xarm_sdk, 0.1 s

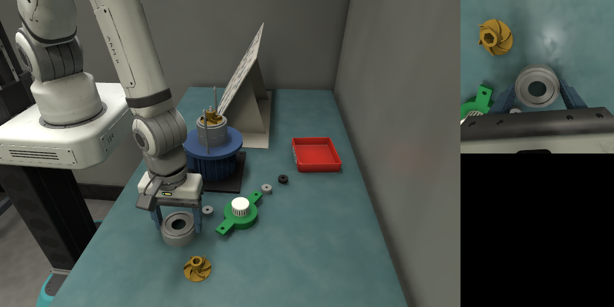R 399 -234 25, 0 0 -100, -100 -2 0, 73. Base. Camera 581 -628 491, -14 81 -57, 99 15 -3
arm.set_servo_cartesian([399.0, -234.3, 25.4, -179.7, -0.1, -89.0])
arm.set_gripper_position(564)
base.move(0.0, 0.0, 0.0)

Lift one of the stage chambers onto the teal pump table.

arm.set_servo_cartesian([398.3, -233.7, 24.2, -179.7, -0.2, -89.0])
arm.set_gripper_position(657)
base.move(0.1, 0.0, 0.0)
